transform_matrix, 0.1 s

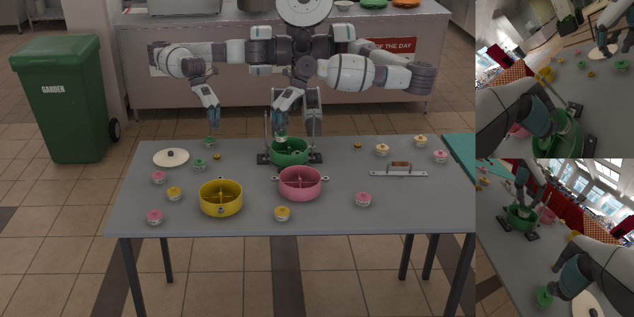R 534 -393 107, 5 3 -100, 90 44 6, 11, tips 21 36 153, 23 81 155, 9 54 93. L 622 -113 129, 4 -3 -100, -78 63 -5, 0, tips 21 -44 153, 24 -73 155, 9 -55 79. Camera 2251 -185 1001, -85 -6 -53, -4 100 -4
right matrix: -0.440 0.897 0.050 0.534 0.898 0.439 0.031 -0.393 0.006 0.059 -0.998 0.107; gripper: 0.011; thumb: 0.021 0.036 0.153; index: 0.023 0.081 0.155; middle: 0.009 0.054 0.093
left matrix: -0.630 -0.776 0.038 0.622 -0.777 0.629 -0.030 -0.113 0.000 -0.048 -0.999 0.129; gripper: 0.000; thumb: 0.021 -0.044 0.153; index: 0.024 -0.073 0.155; middle: 0.009 -0.055 0.079

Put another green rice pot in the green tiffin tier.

right matrix: -0.486 0.873 0.041 0.528 0.874 0.486 0.024 -0.413 0.001 0.048 -0.999 0.082; gripper: 0.010; index: 0.023 0.080 0.154; middle: 0.009 0.054 0.092
left matrix: -0.630 -0.776 0.037 0.622 -0.777 0.629 -0.031 -0.113 0.001 -0.048 -0.999 0.130; gripper: 0.001; thumb: 0.022 -0.054 0.150; index: 0.025 -0.064 0.152
